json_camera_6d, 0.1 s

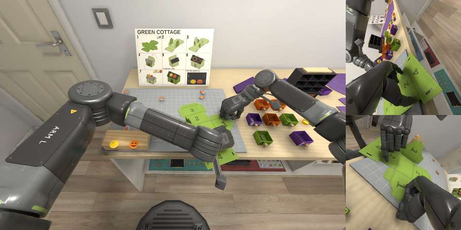R 261 25 624, 3 65 76, -98 15 -9, 0, tips 17 24 106, 20 35 72, 6 44 75, -10 40 66, -21 39 60. L 162 116 519, -11 28 95, -97 20 -17, 49, tips 14 -3 125, 14 -90 126, 6 -43 74, -10 -40 66, -22 -39 60. Base. Head 0 45. Camera 492, 0 -65 -76
{"right": {"position": [0.261, 0.025, 0.624], "rotation": [0.173, 0.743, -0.647, -0.984, 0.153, -0.088], "gripper": 0.000, "thumb": [0.017, 0.024, 0.106], "index": [0.020, 0.035, 0.072], "middle": [0.006, 0.044, 0.075], "ring": [-0.010, 0.040, 0.066], "little": [-0.021, 0.039, 0.060]}, "left": {"position": [0.162, 0.116, 0.519], "rotation": [0.235, 0.940, -0.246, -0.966, 0.197, -0.169], "gripper": 0.049, "thumb": [0.014, -0.003, 0.125], "index": [0.014, -0.090, 0.126], "middle": [0.006, -0.043, 0.074], "ring": [-0.010, -0.040, 0.066], "little": [-0.022, -0.039, 0.060]}, "base": [0.000, 0.000, 0.000], "head": [-0.001, 0.787]}

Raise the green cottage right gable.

{"right": {"position": [0.257, 0.026, 0.623], "rotation": [0.173, 0.742, -0.647, -0.984, 0.153, -0.088], "gripper": 0.001, "thumb": [0.016, 0.024, 0.106], "index": [0.020, 0.036, 0.072], "middle": [0.006, 0.044, 0.075], "ring": [-0.010, 0.040, 0.066], "little": [-0.021, 0.040, 0.059]}, "left": {"position": [0.161, 0.117, 0.522], "rotation": [0.233, 0.940, -0.249, -0.966, 0.194, -0.174], "gripper": 0.046, "thumb": [0.016, -0.008, 0.125], "index": [0.015, -0.086, 0.126], "middle": [0.006, -0.043, 0.074], "ring": [-0.010, -0.040, 0.066], "little": [-0.022, -0.039, 0.060]}, "base": [0.000, 0.000, 0.000], "head": [0.001, 0.786]}
